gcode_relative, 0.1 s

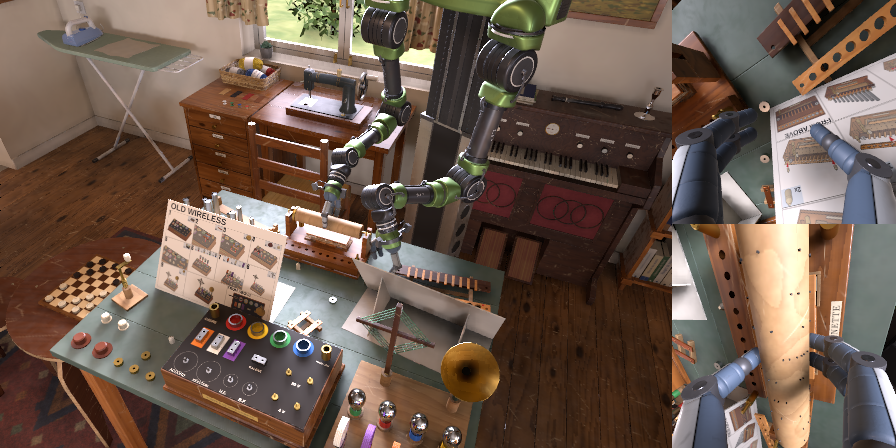R 387 -141 106, 31 14 -94, -86 -39 -34, 45, tips 0 -31 144, 12 31 146, -12 31 146. L 428 161 150, -11 -8 -99, 21 97 -10, 58, tips 0 38 145, 12 -37 147, -12 -37 147. Base. Camera 1255 756 1133, -55 -54 -64, -72 69 3

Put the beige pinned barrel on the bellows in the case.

T1 G91 G1 X0.0 Y-0.1 Z-5.5 A0.0 B0.0 C0.0 S30.2
T2 G91 G1 X0.0 Y0.0 Z0.0 A0.0 B0.0 C0.0 S58.3
